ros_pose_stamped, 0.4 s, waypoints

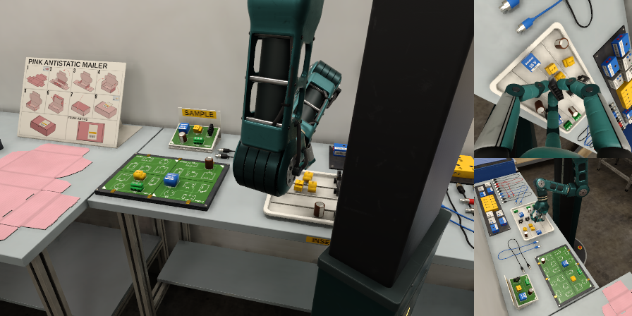R 182 -213 111, 6 -38 -92, -65 -72 25, 11, tips 0 -13 151, 14 8 152, -11 7 151. Base. Camera -211 431 534, 60 -64 -49, -73 -68 -1
pose: {position: {x: 0.1818, y: -0.2126, z: 0.1107}, orientation: {x: 0.921, y: -0.337, z: 0.095, w: 0.170}}
gripper: {position: 0.0114}
thumb: {thumb_x: 0.0000, thumb_y: -0.0126, thumb_z: 0.1508}
index: {index_x: 0.0141, index_y: 0.0082, index_z: 0.1525}
middle: {middle_x: -0.0113, middle_y: 0.0065, middle_z: 0.1505}
base: {forward: 0.0000, left: 0.0000, turn_left: 0.000}

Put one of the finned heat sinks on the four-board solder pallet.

pose: {position: {x: 0.2351, y: -0.1886, z: 0.1114}, orientation: {x: 0.961, y: -0.004, z: 0.092, w: 0.261}}
gripper: {position: 0.0000}
thumb: {thumb_x: 0.0010, thumb_y: -0.0076, thumb_z: 0.1489}
index: {index_x: -0.0009, index_y: -0.0018, index_z: 0.1435}
middle: {middle_x: -0.0043, middle_y: 0.0075, middle_z: 0.1485}
base: {forward: -0.0001, left: 0.0001, turn_left: 0.000}
